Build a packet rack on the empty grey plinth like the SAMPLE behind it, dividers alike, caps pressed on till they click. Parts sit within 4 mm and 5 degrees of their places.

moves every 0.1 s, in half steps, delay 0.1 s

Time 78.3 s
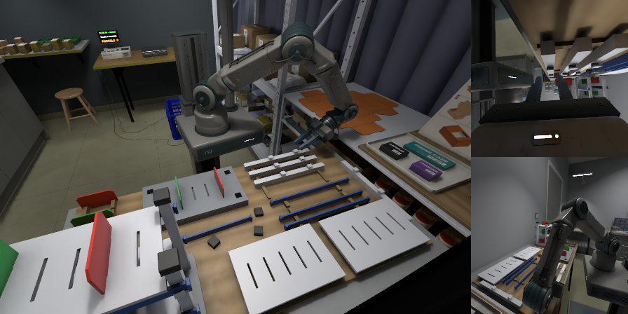C539 R563635430420553471534499406030e549542438

R501546496
R500538500
R498526499
R498512499
hold
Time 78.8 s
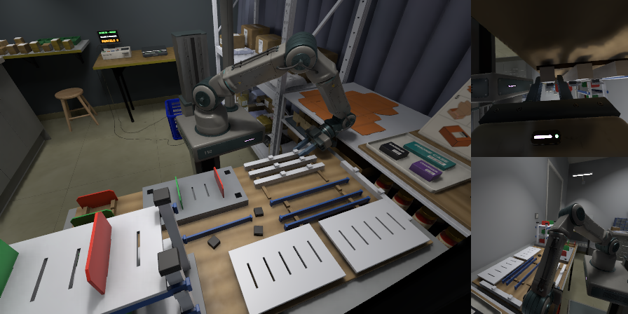C539 R563644429420553471534499406030e552548437

hold
R500500500500500500470
hold
hold
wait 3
R500480500
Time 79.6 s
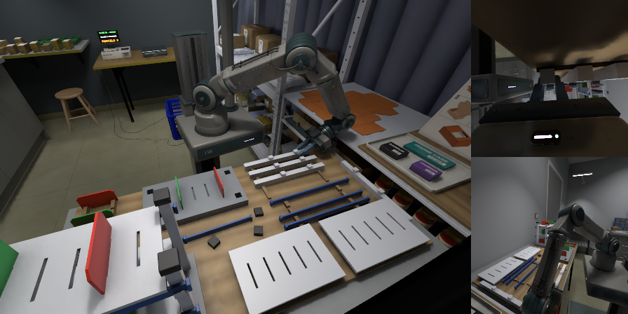C539 R564644429420553471533499406019e553549437

R500460500501504498500
R494432500500520494500
R486414498499542489500
R475398486497558484500
R466392476495568482500
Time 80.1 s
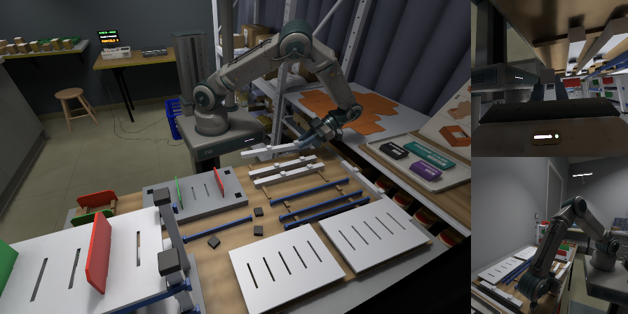C539 R561628429420559490510496401019e542536434

R458392468491572482500
R454394460487572483500
R452398453483572486500
R449400450481572488500
R447406449480572491500
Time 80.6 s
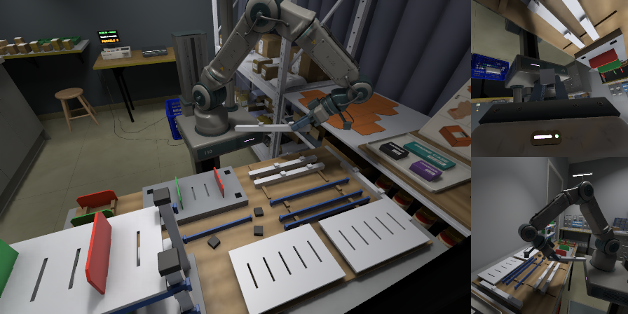C539 R551604420435572526454490412019e522519431

R444412446479572493500
R442422446478572495500
R440430445478570495500
R439438447478570497500
R437442446477570499500
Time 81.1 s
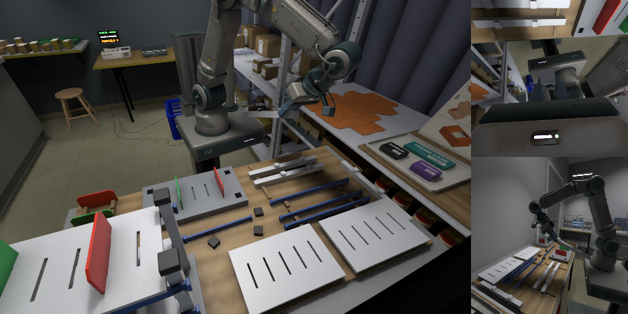C539 R536584407464582544410483459019e500506436

R434448445476572503500
R432452445475572505500
R430458444477570507500
R430462444479570508500
R425466445480570510500
